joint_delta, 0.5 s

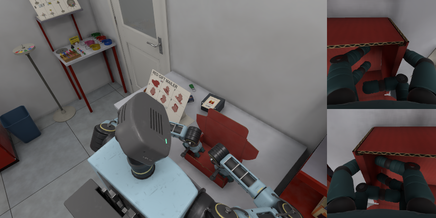R joints 51 37 -79 115 -139 98 170, 410 -134 43, 23 -20 -95, 14 98 -17, 4, tips 19 -24 132, 19 -4 121, -19 -2 122, -19 20 83. L joints 54 27 -80 107 -139 96 160, 432 78 43, 26 14 -95, 7 98 16, 42, tips 18 30 131, 19 -28 132, -19 -29 131, -19 -19 82. Torso joints 738. Base. Camera -106 -262 991, 50 51 -70, 64 -76 -8

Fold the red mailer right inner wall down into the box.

R492506502490504478495519t500490500i500509506m500510506r500501500 L495501499487503486493500t500501500i500500500m500500500r500500501 T498 B500500500
